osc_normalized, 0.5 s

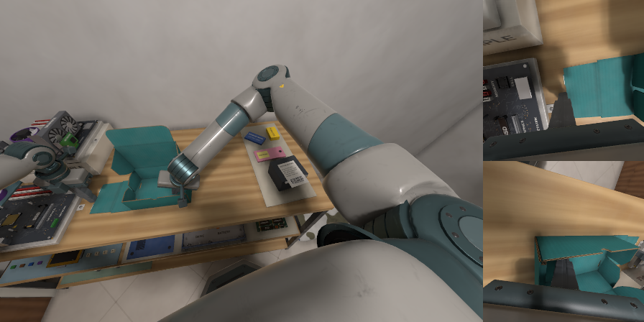R 534 88 17, 37 31 -87, 23 88 41, 0. L 636 399 13, 2 5 -100, -27 -96 -5, 0. Base. Head -24 50. Camera 123 -29 608, 58 -26 -77, -40 -92 0

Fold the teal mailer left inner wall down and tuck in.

[0.000, 0.000, 0.000, 0.000, 0.000, 0.000, 1.00, -0.002, -0.016, 0.124, 0.000, 0.000, 0.000, 1.00, 0.000, 0.000, 0.000, 0.000, 0.000]
